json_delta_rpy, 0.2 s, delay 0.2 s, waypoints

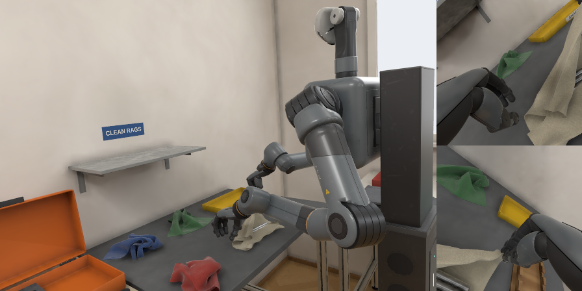R 456 -52 107, 0 -1 -100, 99 -12 0, 0, tips 15 42 124, 24 49 125, 6 47 124, -13 48 121. L 401 198 48, 25 -2 -97, -97 6 -25, 19, tips 16 -29 123, 25 -65 124, 6 -65 124, -14 -66 121. Base. Camera -297 927 502, 69 -71 -13, -72 -69 -8

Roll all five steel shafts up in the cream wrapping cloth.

{"right": {"position": {"x": 0.2, "y": 0.1, "z": -0.1}, "rotation": {"roll": 0.1, "pitch": -0.4, "yaw": 0.5}, "thumb": {"thumb_x": 6.2, "thumb_y": 33.2, "thumb_z": -16.4}, "index": {"index_x": -1.9, "index_y": -20.3, "index_z": -9.5}, "middle": {"middle_x": 0.0, "middle_y": -8.8, "middle_z": -5.0}, "ring": {"ring_x": 0.0, "ring_y": 0.2, "ring_z": 0.4}}, "left": {"position": {"x": -0.8, "y": -8.0, "z": -20.5}, "rotation": {"roll": 0.3, "pitch": 0.1, "yaw": 2.6}, "thumb": {"thumb_x": 0.0, "thumb_y": 0.3, "thumb_z": 0.1}, "index": {"index_x": -0.1, "index_y": -0.2, "index_z": 0.0}, "middle": {"middle_x": 0.0, "middle_y": -0.1, "middle_z": -0.1}, "ring": {"ring_x": -0.3, "ring_y": 0.1, "ring_z": 0.0}}}
